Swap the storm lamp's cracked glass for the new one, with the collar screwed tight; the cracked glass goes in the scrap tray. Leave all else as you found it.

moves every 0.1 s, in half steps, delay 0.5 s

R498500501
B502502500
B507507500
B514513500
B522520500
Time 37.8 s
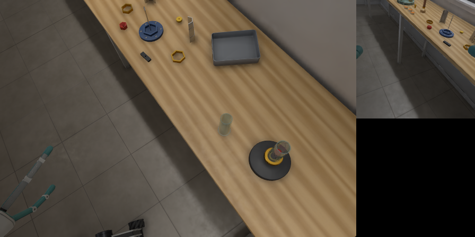C566 R384652284503550587593530479175t500404700i583548700m417548700e463630187

B529527500
B534533500
B539537500
B544540500
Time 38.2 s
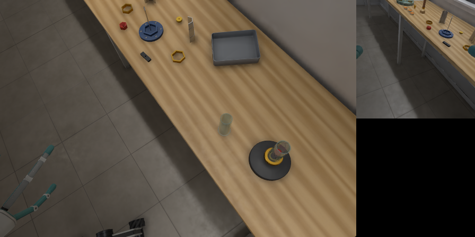C566 R386652285503549587593530480175t500404700i583548700m417548700e463630188

B548543500
B550546500
B551548500
R496498501 B551548500
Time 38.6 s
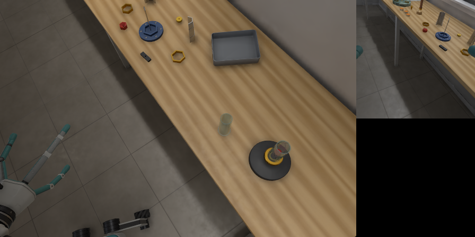C566 R395652301503550587593530480175t500404700i583548700m417548700e471630202

B551547500
B549545501
B545542501
B541538500
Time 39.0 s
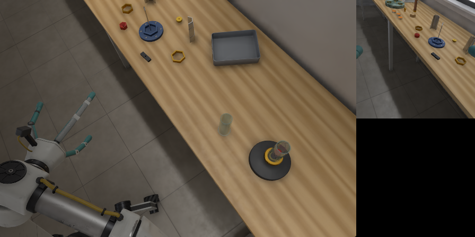C566 R409652325503550587593530480175t500404700i583548700m417548700e485630225

B537534500
B531529500
B525523500
B518517500
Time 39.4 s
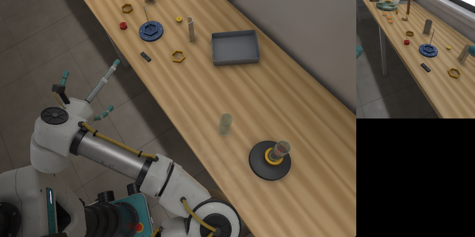C566 R424652350503550587593530480175t500404700i583548700m417548700e501630250

B511510500
hold
hold
hold
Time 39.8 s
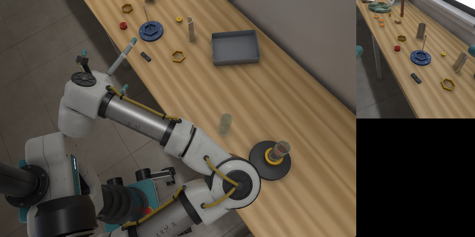C566 R436653369503550587593530480175t500404700i583548700m417548700e514630271

hold
hold
hold
hold
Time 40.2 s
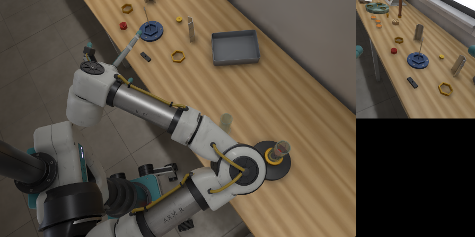C566 R437653372503550587593530480175t500404700i583548700m417548700e516630274

hold
R518502488500490485500t500504500i497498500m503498500
R540504474499480473500t500509500i492495500m508495500
R575506454497470460500t500512500i490494500m510494500
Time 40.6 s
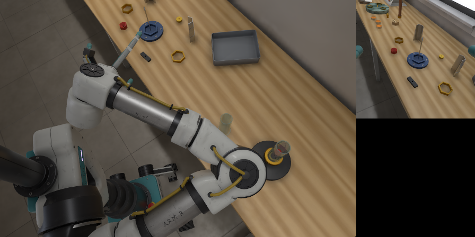C566 R438652371503550587593530480175t500404700i583548700m417548700e516630274

R598508440494468455500t500511500i490495500m510495500
R613506428487474463500t500511500i490495500m510495500
R621504422483486479500t500511500i490495500m510495500
R621502422475506501500t500511500i491494500m509494500
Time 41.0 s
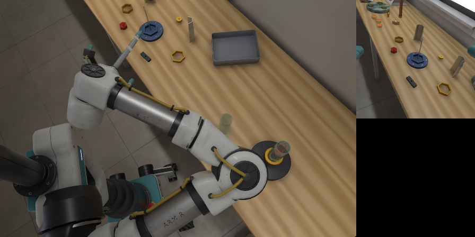C566 R439653370502550587595526482174t500407700i581547700m419547700e517630273

R621500424471526523500t500511500i491494500m509494500
R618498427467550545500t500511500i491494500m509494500
R615496428465570559500t500511500i490495500m510495500
R607496434467588566500t500511500i490495500m510495500e497480443
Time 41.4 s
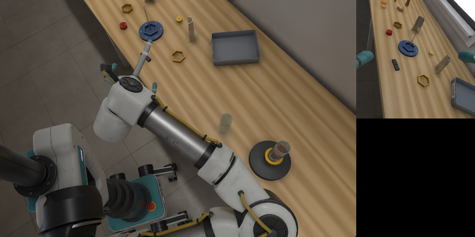C566 R456654359500553585600502498143t500422700i567539700m433539700e526627249

R598496440471598569500t500511500i490495500m510495500e492468460
R587496447475606566500t500511500i490494500m510494500
R582496452478610563500t500504500i495497500m505497500
R574498456481612559500t500515498i482489497m518489497
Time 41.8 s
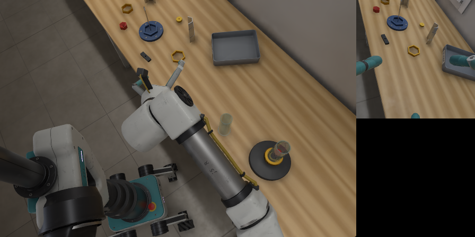C566 R478655344505567574596516479114t500437700i555532700m445532700e528628226

R572500458484614556500t500502500i498499500m502499500
R571500462488616551500t500510498i488493498m512493498
R571500462489618547500t500494501i507504501m493504501
R570500464490620543500
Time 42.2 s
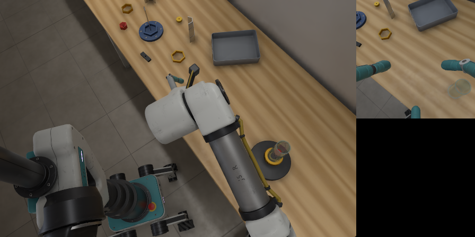C566 R496656332512582556555542428086t500451700i543525700m457525700e527623218

R570502464491622541500
R568504463492624537500
R568506463493624533500e495482495
R570506465494624529500
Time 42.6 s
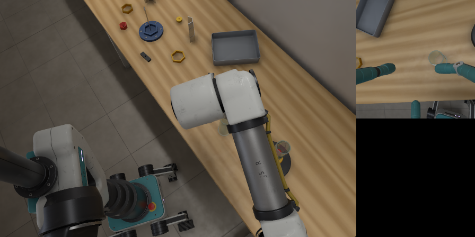C566 R510657324515591539481541411064t500460698i532519698m468519698e526619216

R572506464494626528500
R574508465495626526500
R577510463494626521500
R577510463495626519500
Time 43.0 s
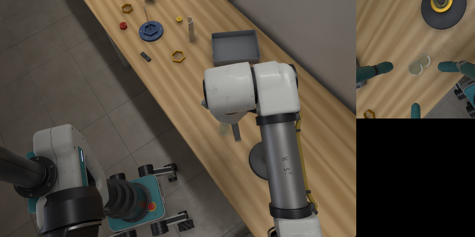C566 R522658316514596523418524449079t500454700i540523699m460523699e526616216

R577512461493626517500
R575512463494618513500
R570512465495606511500
R557510472496588507500
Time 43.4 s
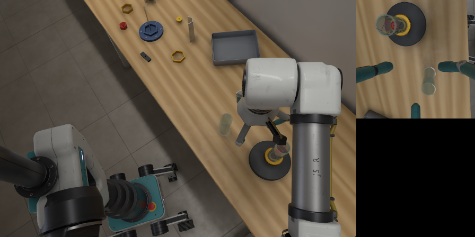C566 R535660308509599511402507520079t500454700i540523699m460523699e525613216

R546508477496570505500
R527504487497542503500
R512502495498520501500
hold
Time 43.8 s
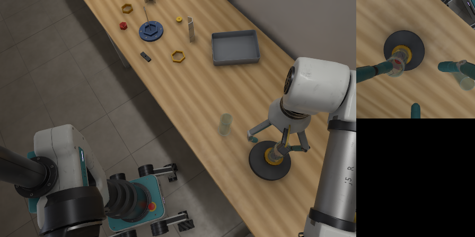C566 R549662301503600502441500581079t500454700i540523699m460523699e525613216

hold
hold
hold
hold
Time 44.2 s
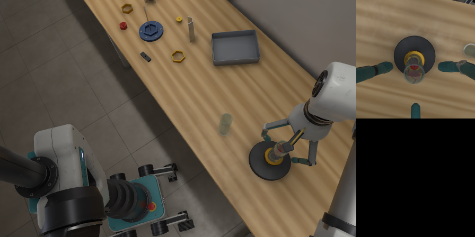C566 R556664297499600500476500597079t500454700i540523699m460523699e525614216

R495496503
R495494503
hold
R495496503
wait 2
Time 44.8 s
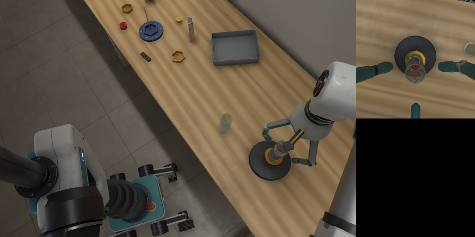C566 R557664297500600500477500597079t500454700i540523699m460523699e525614217

R499520502t500501500
R501546502
R503580503
R503600503t500503500i498499500m502499500
R499616502i497498500m503498500
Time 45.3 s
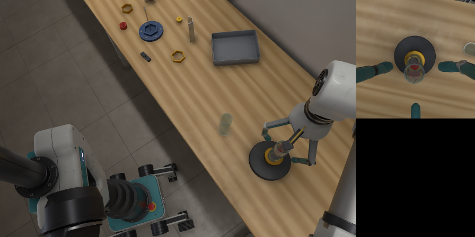C566 R556664297500600500477500597079t500454700i540523699m460523699e525614217

R498620501t500509499i489493499m511493499
R498612501t500502500i497498500m503498500e504552487
R498596501502502499500t500508499i491495499m508495499
R498572501t500498501i503502501m497502501
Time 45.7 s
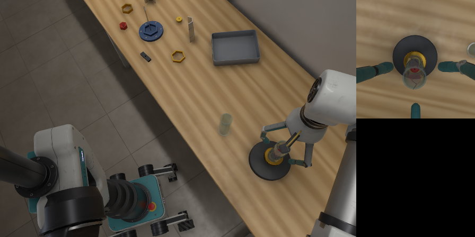C566 R557673297500600500477500597078t500455700i540523699m460523699e526617216

R496550501t500502500i499499500m502499500
R498528501500498500500t500505501i497498501m505497501
R498510501500488500500t500512500i491495500m510495500
R498500501500446500500t500503499i496498499m504498499
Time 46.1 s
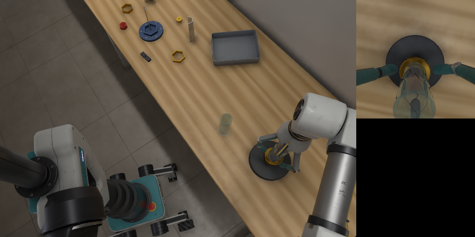C566 R557693297500600500477500597063t500461699i533519699m467519699e527627214

R497498503500402500500t500509497i488493497m512493497
R497498503500370500500t500517495i480487493m521488493
R497498503501358498500t500520495i477486493m524487493
R498496501501354498500t500519495
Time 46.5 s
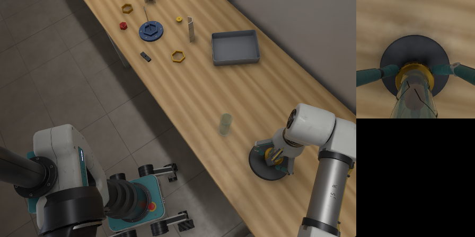C566 R557702297500600500477500597056t500465700i530517700m470517700e528632213

R498496501501354498500
R497496503498354499500i477486493m522487493
R497496503498354499500
R497496503500354500500
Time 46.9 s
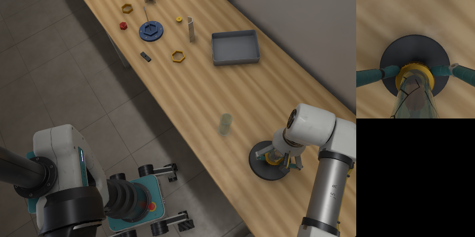C566 R557702297500600500428500570053t500466699i528516699m472516699e528632213

R497496503500354500500e499498496
R497496503501354498500
R497496503501354498500
R497496503500354500500
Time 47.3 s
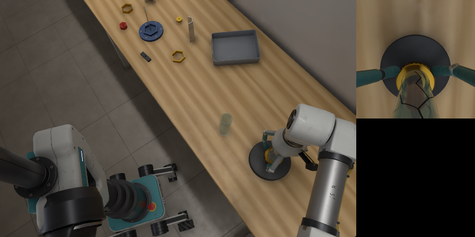C566 R557702297500600500401500489053t500467699i528517699m472516699e528633213

R497496503500354500500
R497496503500354500500t500517496i477484492m522486493
R497496503502354501500
R498496501502354501500
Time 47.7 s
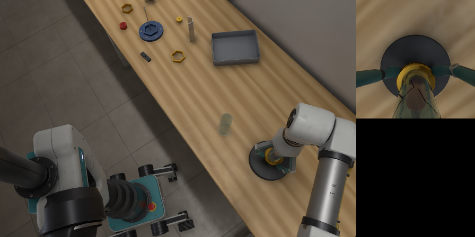C566 R557702297500600500445500416053t500467698i529517699m473517699e528633214

R497496503500354500500
R497496503500354500500
R497496503500354500500i479483493m524486493e500498500
R497496503500354500500
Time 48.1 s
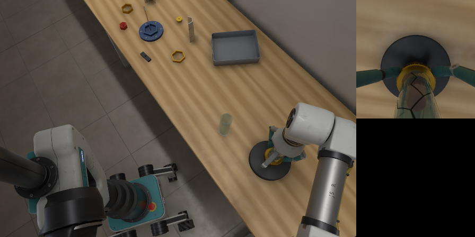C566 R557702297500600499530499404053t500468698i528518699m472517699e528633214

R497496503500354500500t500512497i484487495m518490495
R497496503500354500500t500504499i494496499m506497499
R497496503500362500500t500501500i500501500m500501500
R496496501500404500500t500499500i501501500m499501500
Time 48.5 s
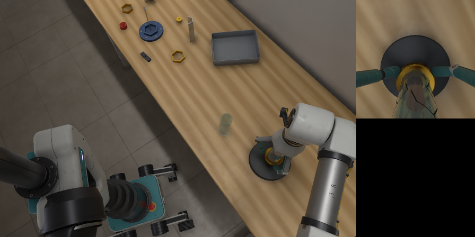C566 R557702297500600500592500462053t500467698i527518699m471517699e528634214

R498496501500450500500t500499500i502501500m499502500
Rt500499500i503501500m499502500
R498498501t500497500i504502500m498502500
hold
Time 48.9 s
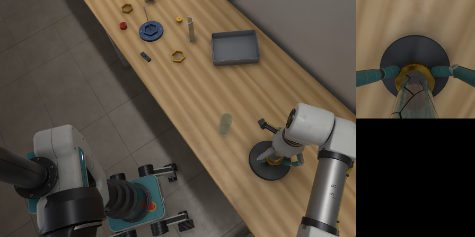C566 R557702297501600500588500547055t500466698i527518699m470516699e528633214

hold
Ri502500500m499501500
R498498499t500499500
R499498498t500499501
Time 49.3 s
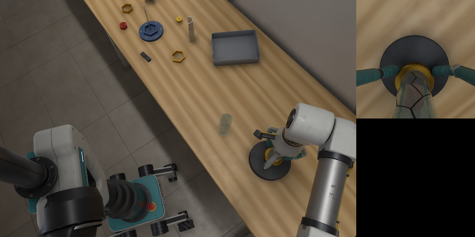C566 R557702298500600500569499572060t500464699i530519699m468518699e528634213

Rt500499501i501500501
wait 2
R498498501500548500500
R498498501500598500500
R498498501500634500500
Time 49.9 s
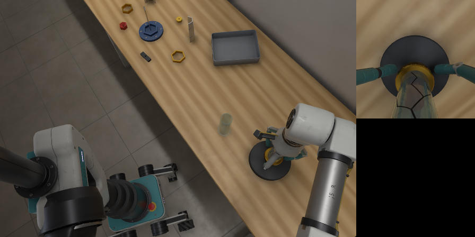C566 R557702297500600500569500572065t500461699i533520699m466520699e528634213

R497498503500642500500
R498496501500644500500e500496500
R498496501500646500500
R498496501500646500500
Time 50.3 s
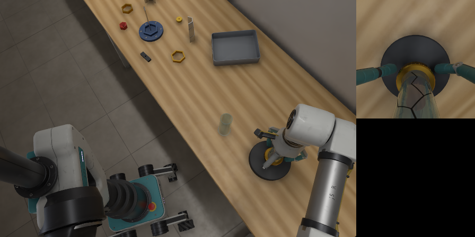C566 R557702297500600500579500562066t500460700i534520700m466520699e528634213

R498498501500646500500
R498500501500646500500
R498498501500646500500
R498498501500646500500
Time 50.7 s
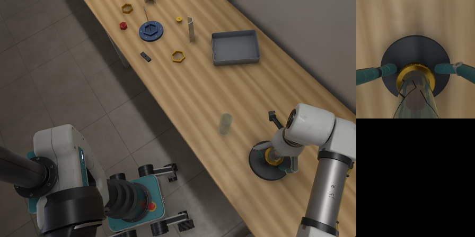C566 R557702297500600500598500481066t500460700i534520700m466520699e528634213

R498498501500646500500e500496500
R498498501500646500500
R498496501498646499500
R496498501500646500500
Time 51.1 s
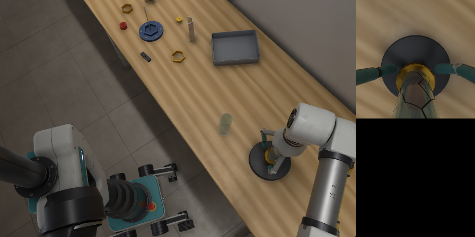C566 R557702297500600500548500412066t500460700i534520700m466520699e528633213

R498498501500646500500
R498498501500646500500
R498496501498644499500
R498498501498644499500
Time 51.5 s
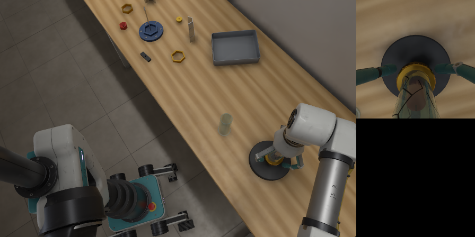C566 R557702297500600500463500407066t500460700i534520700m466520699e528633213

R498498501498646499500e499494498
R498498501500646500500
R498496501500646500500
R498498501500646500500
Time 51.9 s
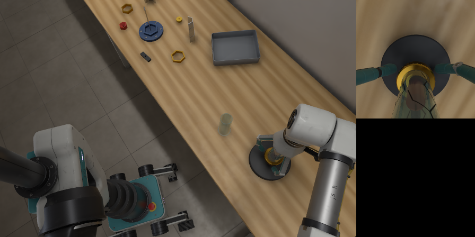C566 R557702297500600500405500470066t500460700i534520700m466520699e528633213

R498498499500630500500t500503500i498498500m502499501
R498498499500548500500t500508500i493495500m507496501
R498498501500454500500t500512500i490493500m510494500
R498496501498386499500t500503499i497498499m503498499
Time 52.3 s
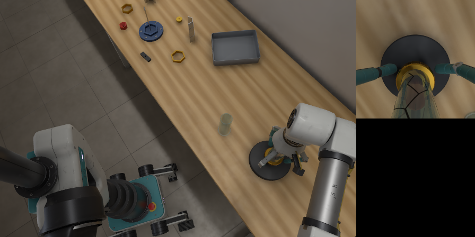C566 R557702297500600500416500554066t500460700i534520700m466520699e528632213

R497498503500360500500t500508498i489494497m512494497
R497498503500356500500t500515496i480488494m521489494
R498496501500354500500t500520495i476486492m525487492
R496496501501354498500t500519495
